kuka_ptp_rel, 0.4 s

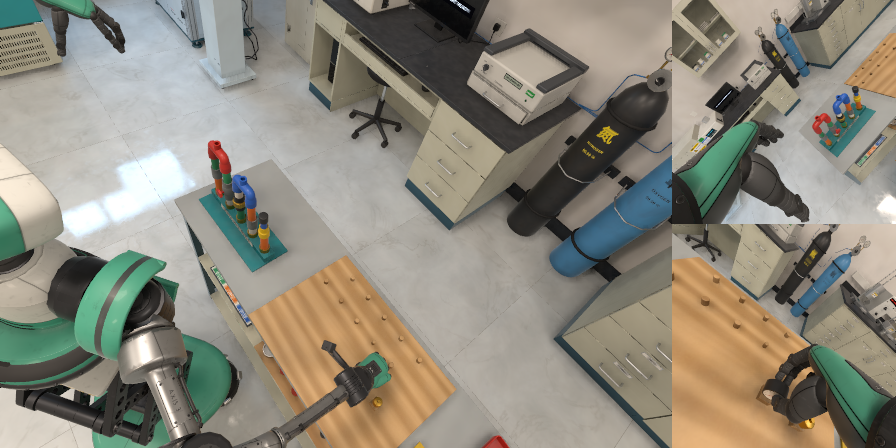R joints 96 139 -113 98 87 -33 -4, 135 -701 71, 0 0 -100, 80 -60 0, 19, tips 15 30 124, 24 64 125, 7 63 125, -10 40 66, -22 39 60. L joints 103 23 -33 72 80 -114 -3, 480 132 565, 0 0 -100, -62 78 0, 96, tips 15 12 123, 21 -106 124, 4 -106 125, -13 -107 122, -28 -104 102. Torso joints 332. Base. Camera -155 -541 1111, 57 4 -82, 27 -95 15

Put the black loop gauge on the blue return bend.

R: PTP_REL {A1 0.85, A2 -0.42, A3 -1.40, A4 -0.78, A5 -0.47, A6 0.70, A7 -0.11}
R: GRIP(1.0)
R: SET_thumb({thumb_x 0.2, thumb_y 0.5, thumb_z 0.1})
R: SET_index({index_x -0.4, index_y -3.5, index_z -0.3})
R: SET_middle({middle_x -0.4, middle_y -0.7, middle_z -0.1})
L: PTP_REL {A1 -0.53, A2 0.16, A3 0.01, A4 0.51, A5 0.01, A6 0.16, A7 0.12}
SET_torso({t1 2.5})
